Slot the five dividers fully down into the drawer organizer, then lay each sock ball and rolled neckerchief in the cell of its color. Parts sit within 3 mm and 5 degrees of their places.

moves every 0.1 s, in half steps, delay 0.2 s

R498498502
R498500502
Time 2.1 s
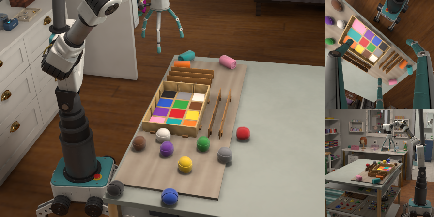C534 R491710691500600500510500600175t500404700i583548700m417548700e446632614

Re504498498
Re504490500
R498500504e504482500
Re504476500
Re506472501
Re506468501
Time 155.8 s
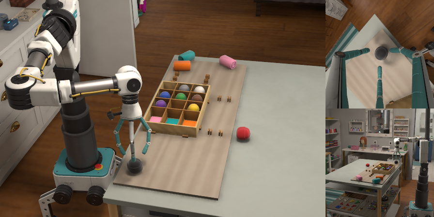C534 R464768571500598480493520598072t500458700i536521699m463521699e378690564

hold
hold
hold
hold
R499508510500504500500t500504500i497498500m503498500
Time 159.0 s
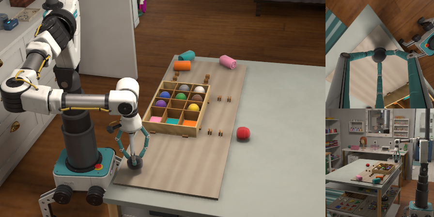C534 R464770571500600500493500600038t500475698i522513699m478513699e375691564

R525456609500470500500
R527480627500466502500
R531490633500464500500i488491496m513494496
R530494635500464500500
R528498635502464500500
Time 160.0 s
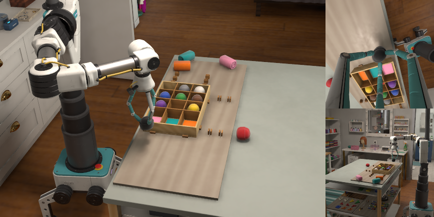C534 R475757616500600499452500588038t500475698i522512699m479513699e403678566

R529498633502464500500
R529496633502464498500
R529496633502464498500e607476567
R531496633502462498500e606474577
R531498633500462500500
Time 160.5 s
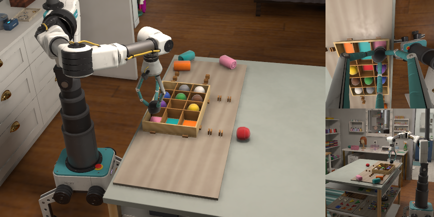C534 R482757644499600499431500572038t500475698i522512699m478513699e428668577

R530498635502464500500
R529498633500464500500
R529498633502464498500
R529498633502464498500e578494601
R529500633502464498500
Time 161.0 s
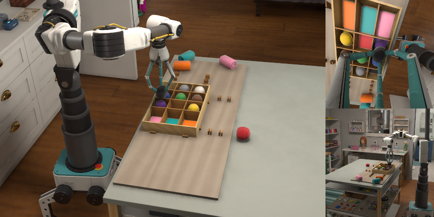C534 R489757673499600499413500550038t500475698i522512699m478513699e452663596

R526504621500468500500
R518514594500474500500
R513516561500484498500i488491496
R506512529502492498500
hold
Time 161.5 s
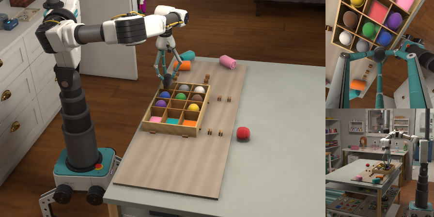C534 R495757697499600499404500529038t500475698i522512699m478513699e467663618

hold
hold
hold
R498514504
R498530502
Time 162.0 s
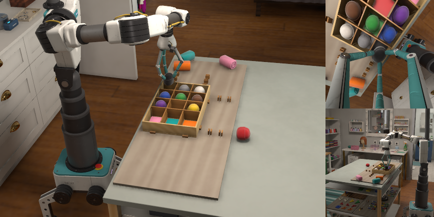C534 R497760702500600500403500524038t500475698i522512699m479513699e469664621

R496550502
R496558502
R496558502
R498550502
R498532502500498500500
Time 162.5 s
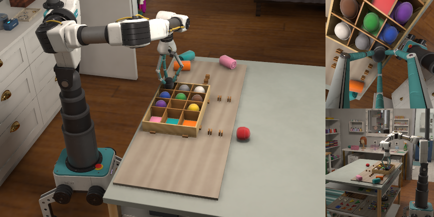C534 R496767702500600500403500524038t500475698i522512699m479513699e470668621

Ri487493496m511492496
hold
R498498502
hold
hold
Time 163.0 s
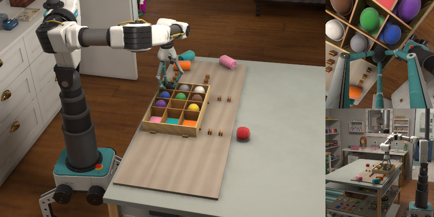C534 R496774702500600500403500523037t500475698i522512699m478512699e471672622

Rt500505499i494496498m506496498
Rt500501500i500500501m500500501
Rt500499500i501500500m499500500
Rt500498500i501501500m499501500
Rt500498500i502501499m499501499
Rt500498500
Ri502501500
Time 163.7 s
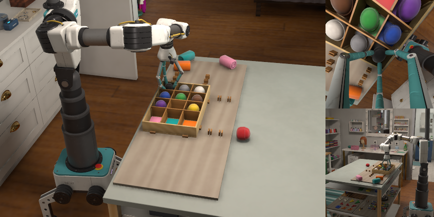C534 R496774702500600500403500523041t500473699i523513699m476513699e471672622

Rm499500500
R498490502
R498474502i502501501
R503454516498488500500
R510442543498464500500
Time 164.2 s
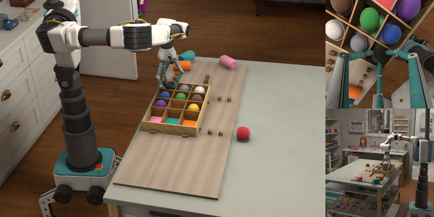C534 R496774702500600500403500523044t500471699i524514699m476514699e471672622

R522446574498436500500m499501500
R529462601500414500500t500499501i501501500m498501501e529498585
R532480615500402500500e531508601
R533492623500396498500m499501501
R535498624500394498500t500499500
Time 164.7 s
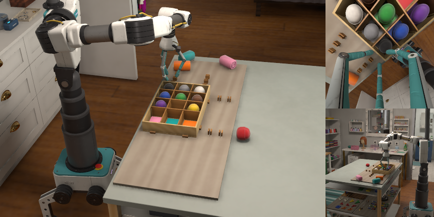C534 R499764712500600500400500492046t500470699i526515699m475514699e474669631

R535498624502392498500
R536498620502394500500
R534500619502396498500
R532506613500400498500
R529514607500406498500
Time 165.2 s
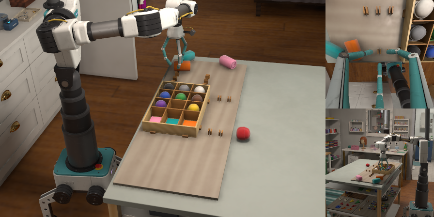C534 R508763738499600500435499424049t500469700i527515699m473515700e479674656

R523524584500424498500
R515532556502450498500
R508530529502474498500
R501520510
hold
